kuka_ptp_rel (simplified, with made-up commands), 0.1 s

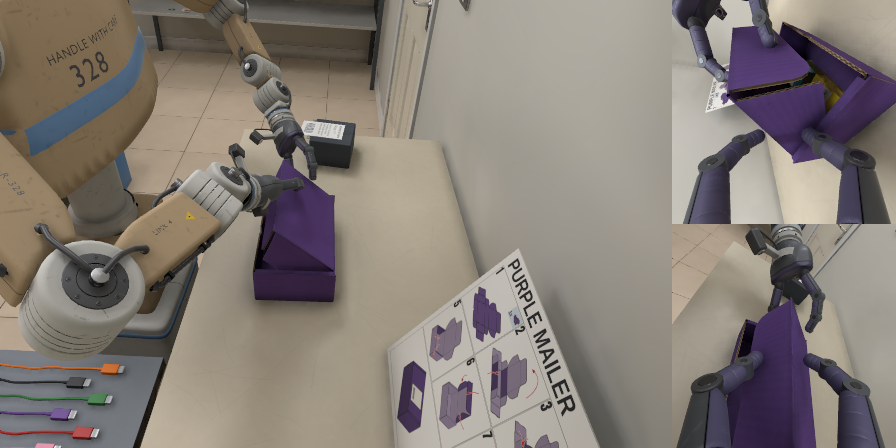R joints 53 34 -85 112 -23 -22 116, 359 14 152, 28 77 -57, 87 4 49, 46, tips 0 -32 147, 0 30 147. L joints 42 51 -87 101 0 4 62, 400 108 115, 42 -82 -40, -38 24 -89, 42, tips 0 29 146, 0 -30 147. Torso joints 584. Base. Camera 460 -692 702, 1 75 -66, 100 4 6

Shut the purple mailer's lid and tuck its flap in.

R: GRIP(43.8)
R: SET_thumb({thumb_x 0.0, thumb_y 1.4, thumb_z -1.0})
L: GRIP(56.4)
